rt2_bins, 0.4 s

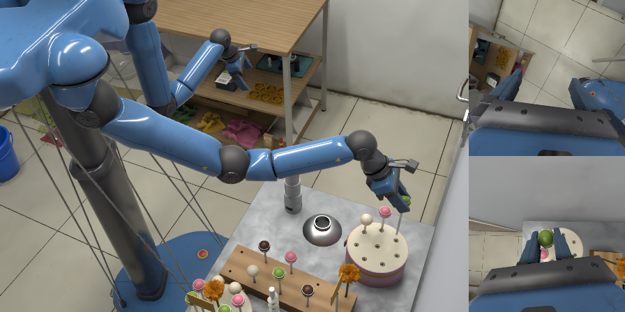R 795 -189 257, 53 -13 -84, -21 -98 2, 28. L 323 499 163, 30 23 -93, -8 -96 -27, 94. Base. Camera 537 -994 1290, -14 68 -72, 99 9 -11

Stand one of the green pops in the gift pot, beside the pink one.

0 129 127 106 128 128 128 183 128 128 128 128 128 128 0 128 128 128
